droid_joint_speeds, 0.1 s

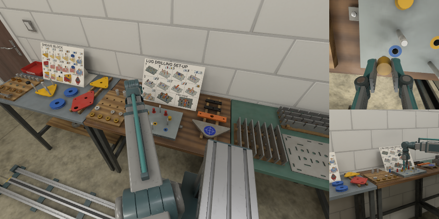R joints 60 93 30 33 0 -93 23, 317 -451 87, 1 0 -100, -99 -13 -1, 22. Torso joints 674. Base. Camera -21 93 786, 20 -67 -72, -96 -29 0

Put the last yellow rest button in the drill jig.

[0.41, -0.06, -0.015, -0.015, -0.01, 0.06, -0.68, 0.88, 0.000, 0.000, 0.000, 0.00]
